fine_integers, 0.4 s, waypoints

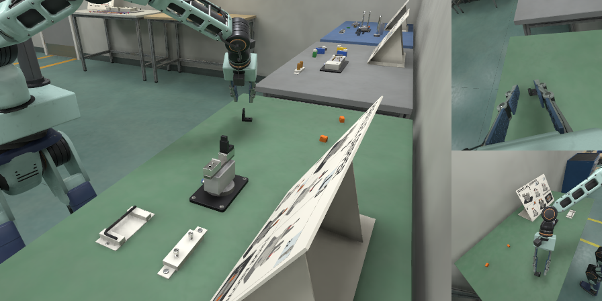R 410 578 92, -28 54 -79, 89 45 0, 40. Base. Camera 995 -299 455, -53 70 -48, 80 60 0
41032,57760,9240,-13302,-21715,-4480,3997,0,0,0

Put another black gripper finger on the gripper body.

40939,58162,3338,-13563,-21458,-4574,3997,2,6,0
